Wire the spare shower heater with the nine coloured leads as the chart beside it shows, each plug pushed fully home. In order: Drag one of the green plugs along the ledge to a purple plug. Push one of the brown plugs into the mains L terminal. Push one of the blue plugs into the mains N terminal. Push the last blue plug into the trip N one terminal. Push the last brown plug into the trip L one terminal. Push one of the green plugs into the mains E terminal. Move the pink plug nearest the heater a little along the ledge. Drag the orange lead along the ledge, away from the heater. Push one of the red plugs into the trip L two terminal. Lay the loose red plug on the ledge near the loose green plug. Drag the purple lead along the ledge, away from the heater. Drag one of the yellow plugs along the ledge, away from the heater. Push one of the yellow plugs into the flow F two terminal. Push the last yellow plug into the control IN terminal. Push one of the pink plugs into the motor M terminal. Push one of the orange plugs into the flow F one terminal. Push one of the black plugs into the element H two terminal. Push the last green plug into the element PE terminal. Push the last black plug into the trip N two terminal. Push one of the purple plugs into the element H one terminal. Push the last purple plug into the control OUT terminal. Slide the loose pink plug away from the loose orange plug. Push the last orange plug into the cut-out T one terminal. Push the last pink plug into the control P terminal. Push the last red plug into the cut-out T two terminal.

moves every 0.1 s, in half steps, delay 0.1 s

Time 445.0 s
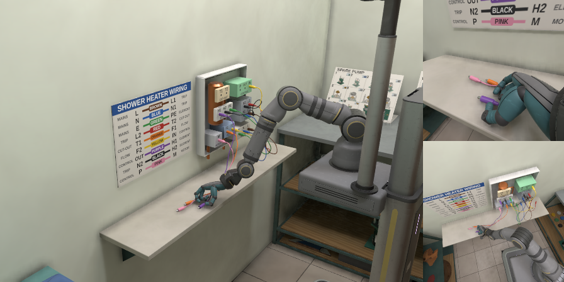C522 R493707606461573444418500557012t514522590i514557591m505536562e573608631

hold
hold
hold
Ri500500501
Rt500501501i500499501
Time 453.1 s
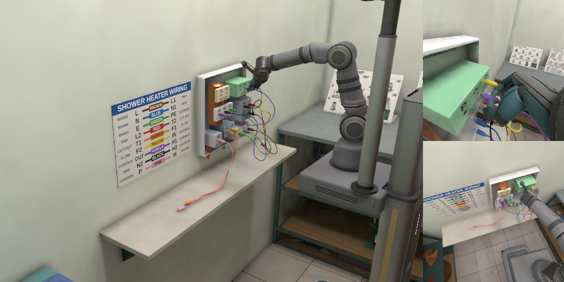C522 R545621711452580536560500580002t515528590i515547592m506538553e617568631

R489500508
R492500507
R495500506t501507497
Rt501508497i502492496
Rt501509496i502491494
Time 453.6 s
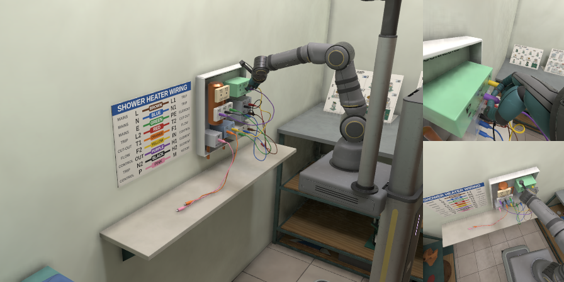C522 R544621712452580536560500580002t514528590i515547592m506538553e616568631

Rt502510496i502490494
Rt502511495i502488493
Rt502512494i502487492
hold
Rt503513494
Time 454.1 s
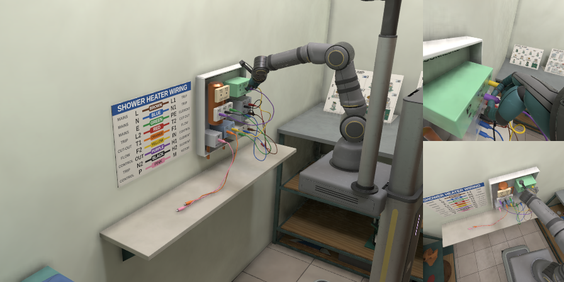C522 R544621712452580536560500580002t514528590i516547592m506538553e616568631

R494500504500504500500t503518490i503483488
R491500505500510500500i503482487
R488500505500514500500t504519489
R486502506500514500500
R485502508500512500500
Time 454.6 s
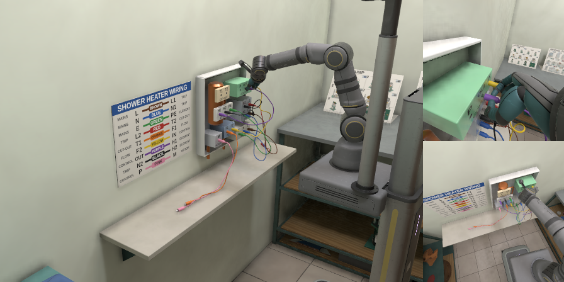C522 R543621712454580538564500577001t513529590i516547592m506538553e614569632

R487502509500510500500
R486502511
R488502510
hold
hold
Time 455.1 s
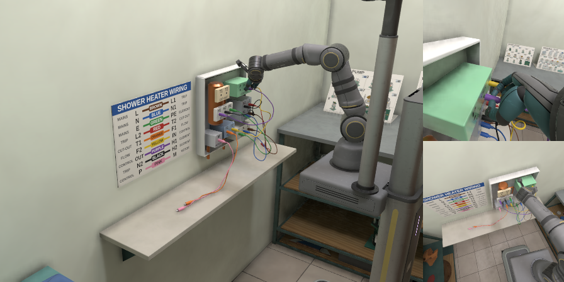C522 R542621712456580541568500573001t512529590i516547592m506538553e611570633

hold
hold
R498500504t503512494i502487492
R499500502t501503499i501497499
Rt500499500i500501500
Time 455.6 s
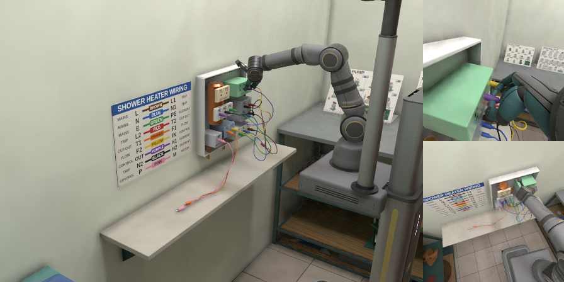C522 R542621713456580541568500573001t513529590i516547592m506538553e611570633

R499498502t500498500
R501492498t500498500i499502500
R504484496t500497500i499502500
R512474490t500496500i500503499
R514468489t500498500
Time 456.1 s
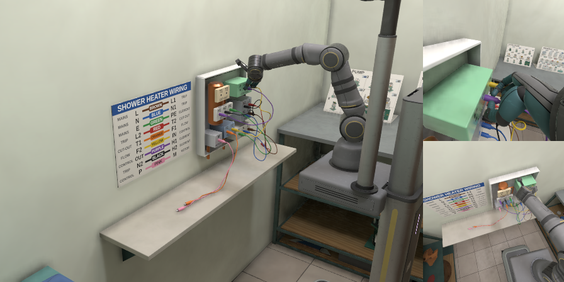C522 R543619712456580541568500573007t512525590i515551592m506538553e613569632

R513474491t501500500i500503499m500499504
Ri499502500m500500505
Rt502501501m500500505
Rm500500505
Rm500499504
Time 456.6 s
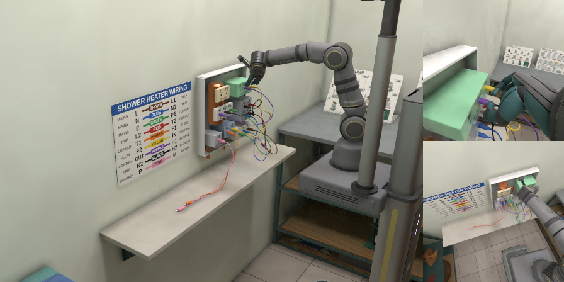C522 R544616711456580541568500573008t514525590i515554592m506538558e615568631

Rm500499504
R499498497
R493486479504496500500
R486476453507490499500
R472478421513480500500
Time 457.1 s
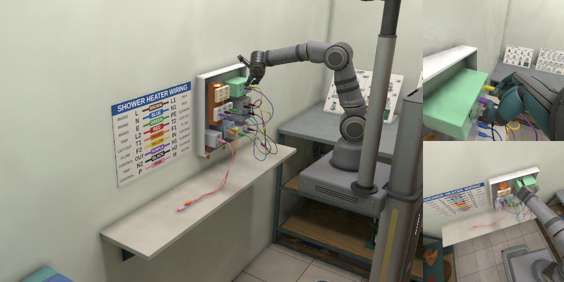C522 R543615708456579541567499574007t514525591i515554592m506537562e616568630

R458488399515474501500
R451508382517468502500
R447524373516466504500
R446538371513464504500
R448548371511462505500
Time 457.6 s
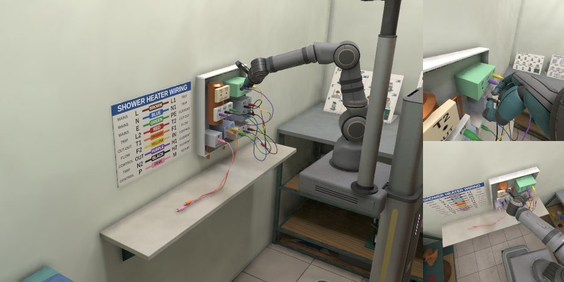C522 R534616686446574540551491586007t514525591i515554592m506537562e621566626

R449558374508460506500
R450564379508458506500
R451572382505456507500
R450580388504454506500
R452588394502452505500
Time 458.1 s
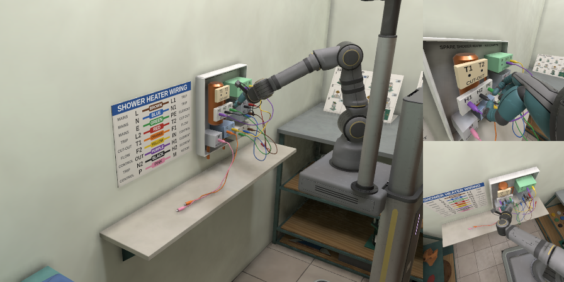C522 R523628661434570527526487596007t514525591i515554592m506537562e620566623

R450594399500450504500
R450600408498448504500e451516482
R447606413496448503500
R447610422496448500500
R445616430496448498500
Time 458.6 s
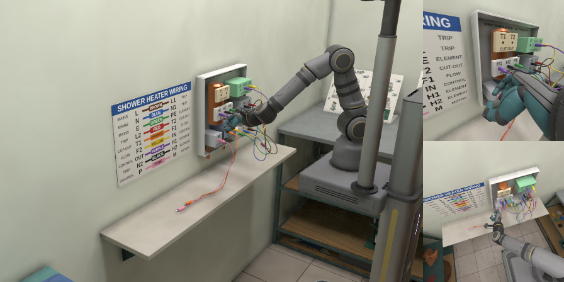C522 R513648642427568503492487599007t514525591i515554592m506537562e610570620

R443620439496448496500
R442624447494448495500
R443626454493448492500
R444628459494448490500
R445626466492448489500
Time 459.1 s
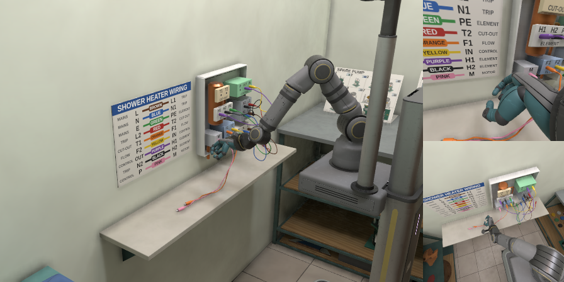C522 R501672629433571476459492591007t514525591i515554592m506537562e592580620

R448622470492450489500
R452612476493452492500
R457602479495458493500
R465588485496468496500
R472570488497478496500
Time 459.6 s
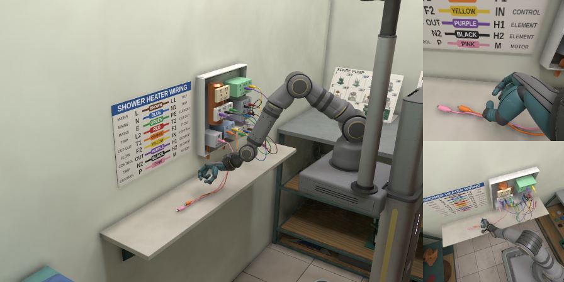C522 R493694623449573455433499574007t514525591i515554592m506537562e579597630

R483546494496486498500
hold
hold
hold
hold
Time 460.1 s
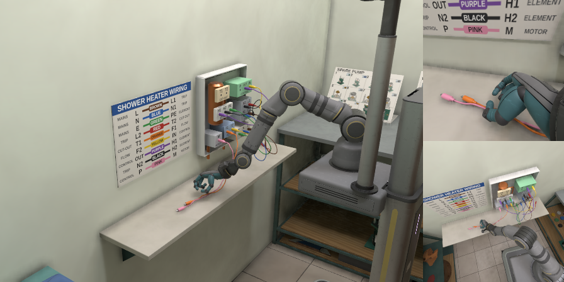C522 R491700621453573451428500570007t514525591i515554592m506537562e576603633

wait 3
R501498503
hold
hold
R490500488500498500500t500497500i500503500
R478502473500496500500
R463504453500494500500t500497500
R452508438500492500500
R447508431500490500500
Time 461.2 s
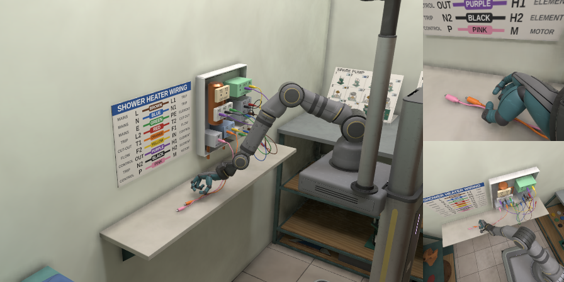C522 R487701617454573450427500568011t514523591i515557592m506537562e574606630

R444510428500488500500
R445512430500488500500
R450514435499490502500
R462520450
R474524467499496502500
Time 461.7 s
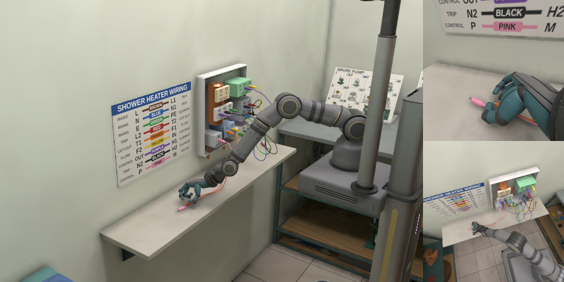C522 R476703603457573447422500563012t514522591i515557592m506537562e571615622

R485526481
R491522491
R496518496500500500500
R500514500
hold
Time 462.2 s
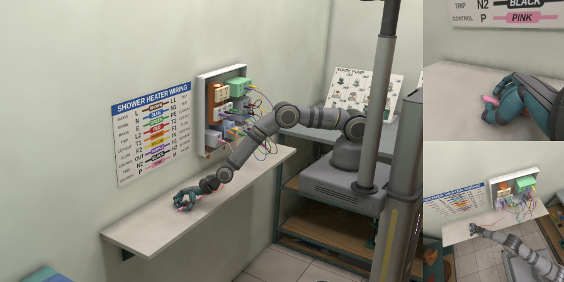C522 R473708599458573446421500562012t514522591i515557592m506537562e570621620

hold
hold
hold
Ri499500500
Rt500503500i500497500
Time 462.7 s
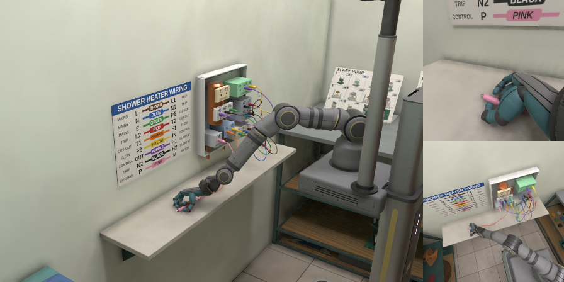C522 R473708599458573446421500562012t515522591i515557592m506537562e570621621

Rt500505500i500495500
R502502501
Ri501495500
Ri501495500
Rt499500500i500495500
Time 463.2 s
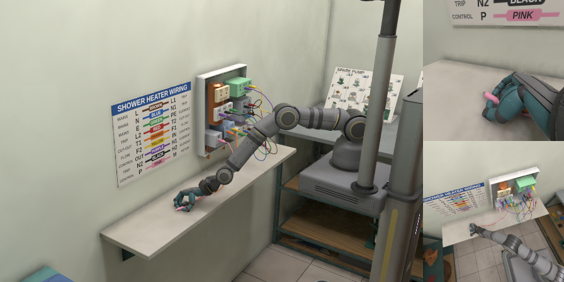C522 R473709600458573446421500562004t515527591i515550592m506537562e570621620

Rt499498500i500499500
Rt500503498i501496498m500500499
Rt501508495i502493495m500500497
Rt501511495i502490494
Rt500508496i501493496m500500497
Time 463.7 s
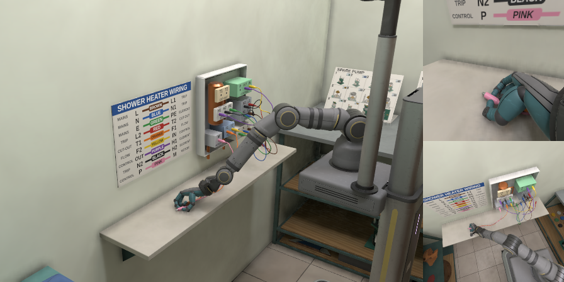C522 R473709599458573446421500562003t515527589i516548591m506537560e570621620

Rt500508497m500500497
hold
Rt500509497i501492496m500500497
Rt501510496i502491495
Rt501511495i502490494m500500498
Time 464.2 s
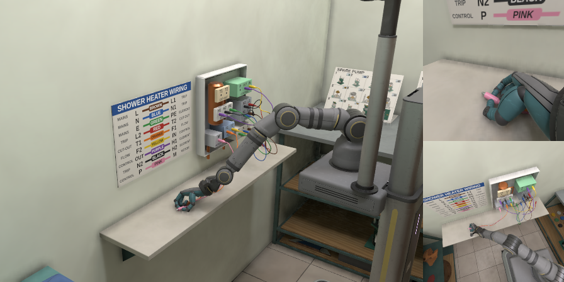C522 R473709599458573446421500562002t515528589i516548591m506537556e570621620

Rm500500498
Rt501510497i498490495m500500498
Rt502511496i499489494m500500498
R499494502
R502490501
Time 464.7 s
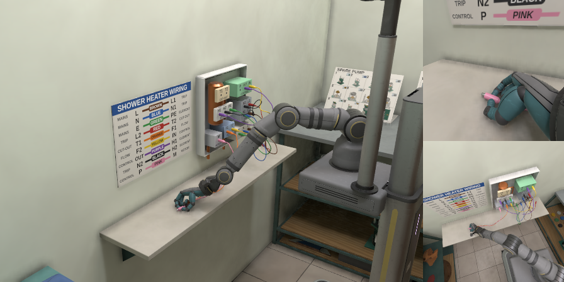C522 R473709599458573446421500562001t515529589i515547591m506537553e570621620

R505482498
R512476495500498500500t502507497i502492495
R525480486500496500500t501504499i501495497m500501499
R538488477500494500500
R548494470500494500500t501504499
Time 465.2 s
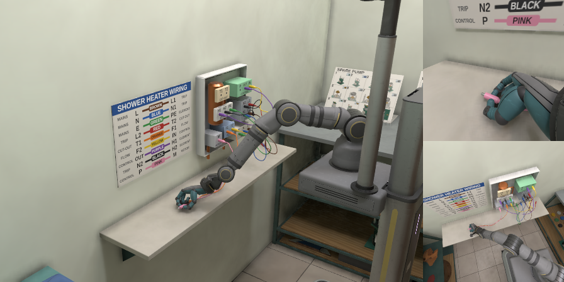C522 R476706598459573446421500561002t515528590i515548592m506538552e571616620

R552498468500494500500
R544504475500494500500
R531512482
R518516491
R509516495
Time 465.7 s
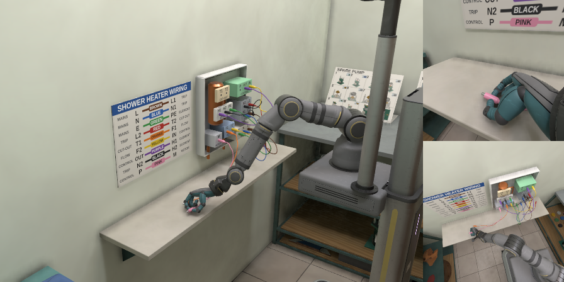C522 R484707593460573445419500558003t515528590i515548592m506538552e572613620

R503510499
hold
hold
hold
Rt501503499i501496498
Rt500501499i500499499
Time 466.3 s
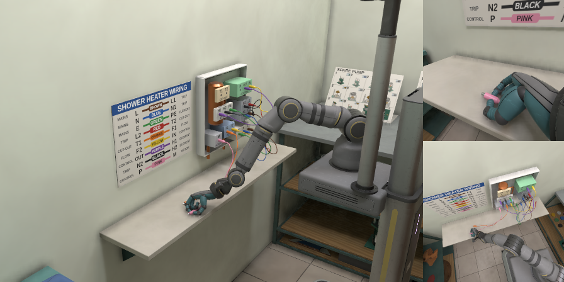C522 R484708592461573445418500558003t515528590i515548592m506538552e571614620

Rt500499500i500501500
Rt500499500i500501500
Rt500498500i500502500
Rt500497500i500502500
Rt500494501i499507500m500499502
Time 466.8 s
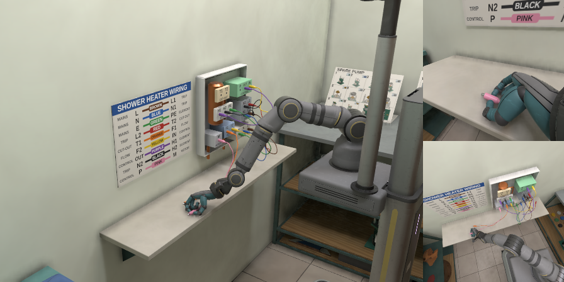C522 R484708592461573445418500558007t515525590i515550592m506538552e571614620

Rt499496500m500499505
Rt499498500m500498506
Rm500499506
Rm500500505
Rm500500505
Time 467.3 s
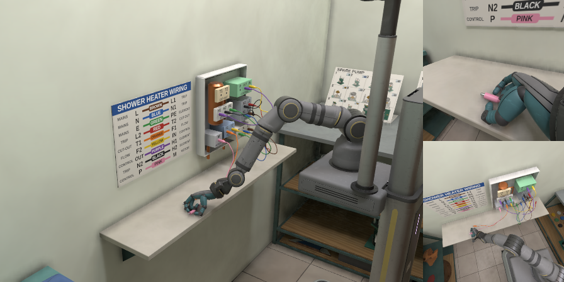C522 R484708593461573445418500558012t514522590i514557592m506536559e571614620

hold
Rm499500504
hold
Rm499501503
hold
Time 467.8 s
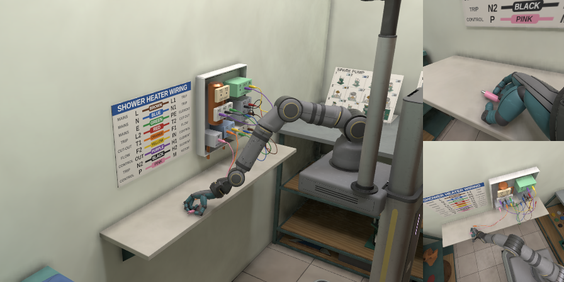C522 R484708593461573445419500558012t514522590i514557592m505536563e571614620

hold
Rm500501502
R500498500
R500490500
R501478503
